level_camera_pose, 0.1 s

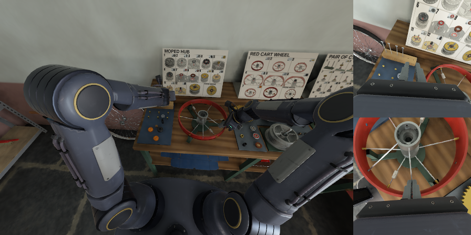R 259 599 407, -35 90 24, 57 0 82, 2. L -61 493 536, 1 68 74, 99 -11 9, 16. Base. Head 5 52. Camera 679, 0 79 61, 100 0 0
R565650352465590524557500582002 L485623384501568574599489509016 B500500500 E500500

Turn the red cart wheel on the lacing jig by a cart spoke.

R566650351465591524557501582000 L481625385502563578600492504016
